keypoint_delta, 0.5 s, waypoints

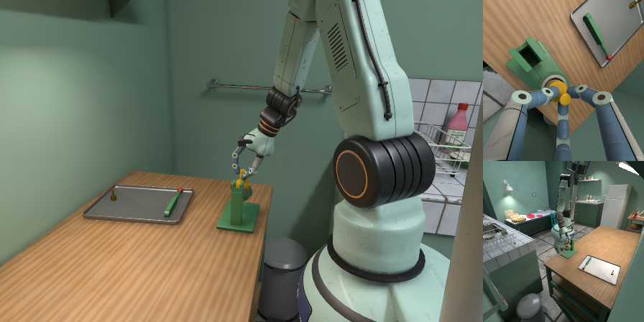R 18 359 843, -41 91 10, -22 -20 95, 14, tips 0 -16 145, 13 7 145, -13 7 145. Base. Camera 1324, 1 36 93, 100 -4 0

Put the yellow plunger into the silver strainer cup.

R500530500497496514503502488t500509496i492496496m511491493 B499500500
